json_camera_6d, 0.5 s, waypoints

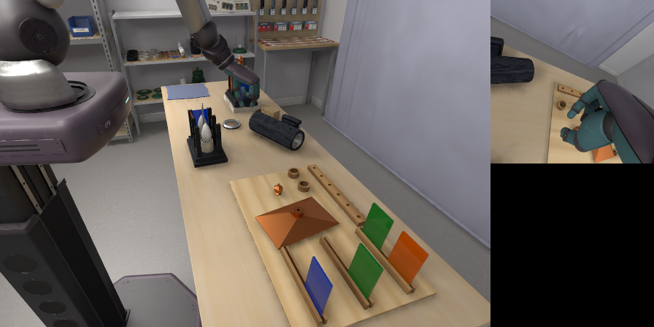R 6 -194 866, 3 83 56, 100 0 -6, 7, tips 15 31 125, 15 63 126, 6 44 74, -10 40 66, -22 39 59. Base. Camera 578, 1 -83 -56
{"arm": {"position": [0.006, -0.194, 0.866], "rotation": [0.052, -0.559, 0.828, 0.998, 0.003, -0.060], "gripper": 0.007, "thumb": [0.015, 0.031, 0.125], "index": [0.015, 0.063, 0.126], "middle": [0.006, 0.044, 0.074], "ring": [-0.010, 0.040, 0.066], "little": [-0.022, 0.039, 0.059]}, "base": [0.000, 0.000, 0.000]}

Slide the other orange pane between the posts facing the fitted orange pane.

{"arm": {"position": [0.166, -0.096, 0.758], "rotation": [0.119, -0.560, 0.820, 0.993, 0.050, -0.110], "gripper": 0.007, "thumb": [0.015, 0.031, 0.125], "index": [0.015, 0.062, 0.126], "middle": [0.006, 0.044, 0.074], "ring": [-0.010, 0.040, 0.066], "little": [-0.021, 0.039, 0.059]}, "base": [0.000, 0.000, 0.000]}
